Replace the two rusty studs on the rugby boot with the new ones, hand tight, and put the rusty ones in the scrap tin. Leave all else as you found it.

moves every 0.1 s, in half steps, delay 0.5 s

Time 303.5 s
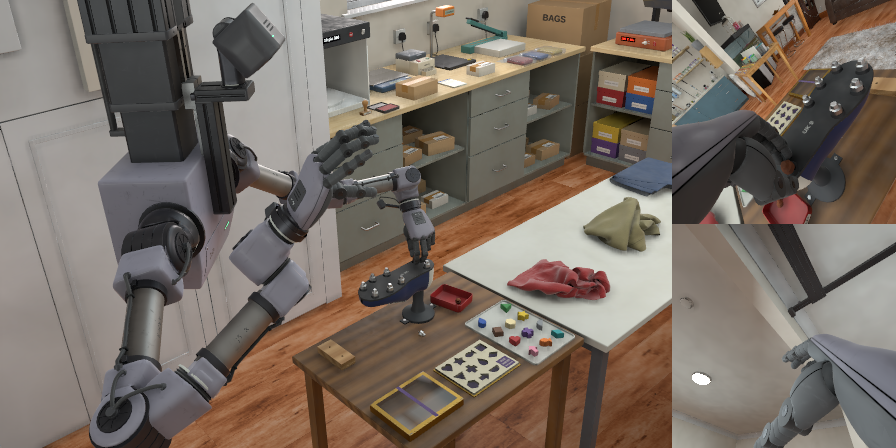C527 R507602494595491529497403477096t515488623i526605624m505606625r484606622l460602603e417675434 L544762694501600500479500598024t515473624i522434625m505434625r489460566l473462560e475698678

hold
Lt500498500i500503500m500502500
Lt500495500i500505500m500505500
Li500505500
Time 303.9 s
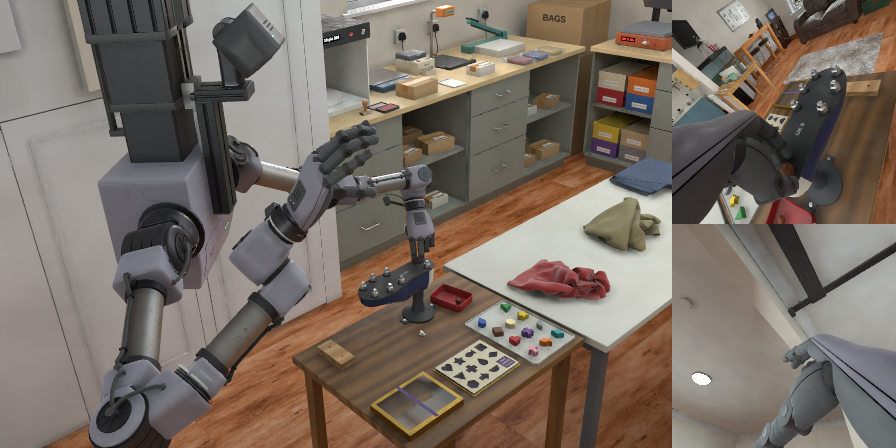C527 R507602494595491529498403477096t515488623i526605624m505606625r484606622l460602603e417675434 L544762693500600500490500600024t515473624i522434625m505434625r489460566l473462560e481694675

Lt500495500i499505500m500505500
Lt501500500i499505500m500505500
Lt500501500i499506500m500505500
Li499506500m500502500
Lt500491498i500503499m500502499
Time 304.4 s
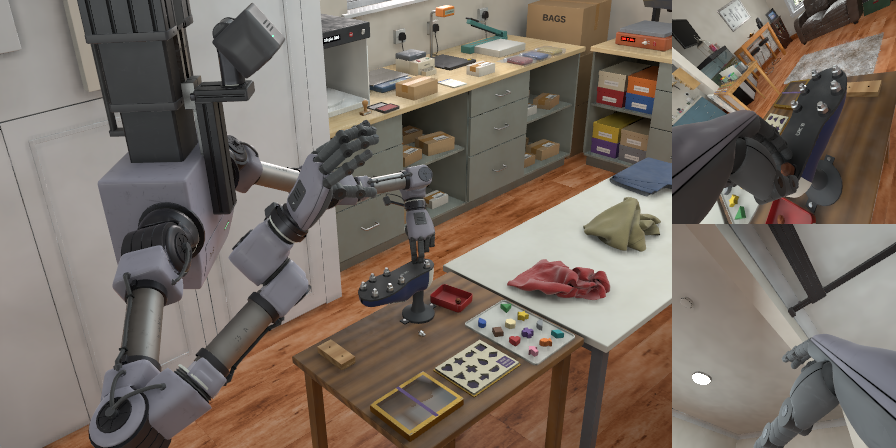C527 R507602494595491529498403477096t515488623i526605624m505606625r484606622l460602603e417675434 L544762693500600500490500599017t515470624i522438625m505438625r489460566l473462560e481694675

Lt502480494i500506497m500506497r500500497l500500498
Lt503474491i499510495m500509495
L501500502500492500500t502481494i499509496m500507496r500500497l500500497
L503500500500466500500m500508496r500500497
